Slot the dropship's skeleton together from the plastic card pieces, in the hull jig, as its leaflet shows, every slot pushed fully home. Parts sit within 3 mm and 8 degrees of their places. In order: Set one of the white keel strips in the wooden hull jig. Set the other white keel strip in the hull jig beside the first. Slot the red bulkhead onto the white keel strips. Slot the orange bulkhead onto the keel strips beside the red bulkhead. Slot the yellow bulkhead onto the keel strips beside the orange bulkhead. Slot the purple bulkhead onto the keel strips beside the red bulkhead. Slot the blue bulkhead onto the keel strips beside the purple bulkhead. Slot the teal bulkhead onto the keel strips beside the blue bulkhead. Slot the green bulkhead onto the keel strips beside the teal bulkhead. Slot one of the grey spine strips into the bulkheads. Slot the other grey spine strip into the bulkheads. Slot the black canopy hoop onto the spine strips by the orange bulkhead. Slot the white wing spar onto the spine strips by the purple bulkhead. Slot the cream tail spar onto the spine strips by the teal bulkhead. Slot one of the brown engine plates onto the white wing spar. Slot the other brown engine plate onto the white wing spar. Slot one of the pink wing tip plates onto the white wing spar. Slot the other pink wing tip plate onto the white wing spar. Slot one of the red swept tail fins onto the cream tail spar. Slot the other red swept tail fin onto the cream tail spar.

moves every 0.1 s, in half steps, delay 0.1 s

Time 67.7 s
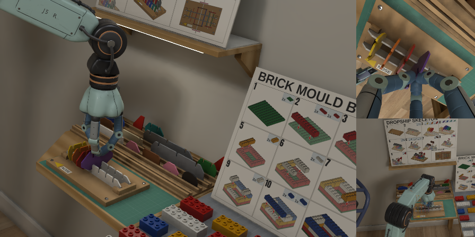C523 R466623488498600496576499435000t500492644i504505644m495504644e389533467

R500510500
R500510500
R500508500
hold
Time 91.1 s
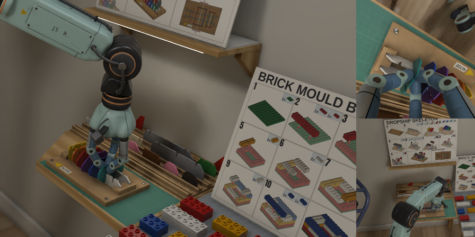C523 R472626479491599508429487569003t500487646i506504646m493504646e397537464

R500482500t500493500i508504500m493504500
R501470502t500496501
R503462501500504500500t500502501i503501501m498501501
R510472501500514500500
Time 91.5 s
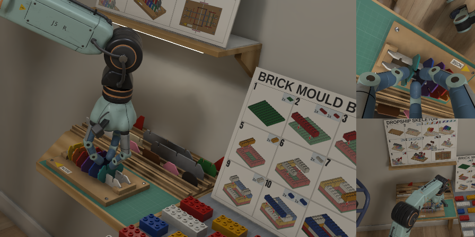C523 R472621479491599508429487569018t500481646i514508646m486508646e396537464

R516490504501522497500
R523500508501530497500
R525500507502534499500
R527502507503538498500
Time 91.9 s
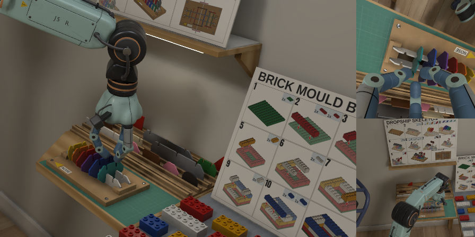C523 R477618480494599511445488583016t500484647i514508647m486508647e397537464

R527502507502538496500
R525502507503538498500
R525500507503536498500
R527502507503536498500
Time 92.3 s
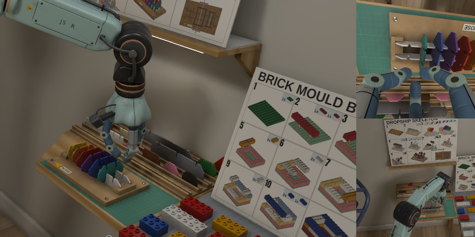C523 R482619482498599514467487593015t500484647i514508647m486508647e399539464

R527502507504536500500
R527500507504536500500
R525500507504536500500
R525502507506536499500
